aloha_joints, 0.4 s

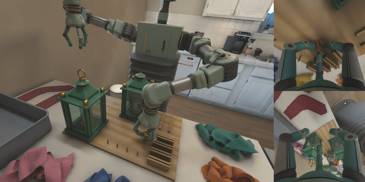R joints 127 69 -100 116 -118 136 62, 368 -370 360, 0 0 -100, -44 90 0, 63, tips 0 -40 147, 34 20 147, -34 19 147. L joints 87 23 -112 87 -114 79 -149, 525 114 39, 0 0 -100, -98 21 0, 19, tips 0 17 133, 16 -9 133, -15 -9 133. Torso joints 392. Base. Camera 963 186 530, -83 -27 -50, -36 93 9
[1.524, 0.400, -1.960, 1.526, -1.994, 1.371, -2.600, 0.14, 0.000, 0.017, 0.133, 0.016, -0.009, 0.133, -0.015, -0.009, 0.133, 2.221, 1.210, -1.744, 2.016, -2.055, 2.366, 1.081, 0.44, 0.000, -0.040, 0.147, 0.034, 0.020, 0.147, -0.034, 0.019, 0.147, 0.392, 0.000, 0.000, 0.000]

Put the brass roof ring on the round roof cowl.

[1.524, 0.401, -1.960, 1.526, -1.994, 1.371, -2.599, 0.04, 0.000, 0.011, 0.133, 0.009, -0.006, 0.133, -0.007, -0.004, 0.133, 2.221, 1.210, -1.744, 2.017, -2.055, 2.366, 1.081, 0.45, 0.000, -0.040, 0.147, 0.034, 0.020, 0.147, -0.034, 0.020, 0.147, 0.392, 0.000, 0.000, 0.000]
